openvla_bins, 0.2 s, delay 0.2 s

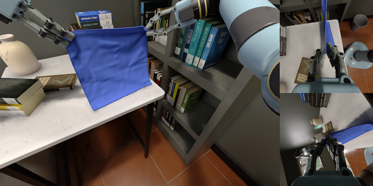R 31 -216 417, -88 20 44, 41 78 47, 3. L -199 -150 337, 58 37 73, 37 68 -64, 2. Head 15 42. Camera 1100, 0 -74 -67

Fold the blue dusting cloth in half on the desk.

136 128 107 135 128 127 0 138 129 106 119 132 127 0 128 128
